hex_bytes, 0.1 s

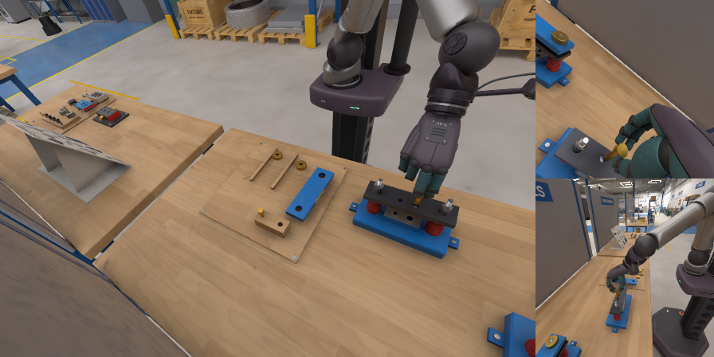R 239 417 313, 0 100 0, -54 0 -84, 13, tips 15 33 124, 23 61 125, 6 61 125, -10 42 57, -22 41 52. Base. Camera 575, -13 73 67, 99 17 0

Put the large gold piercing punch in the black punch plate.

804802823800800800FFF800800800800800800800800800800800800800800800800800800
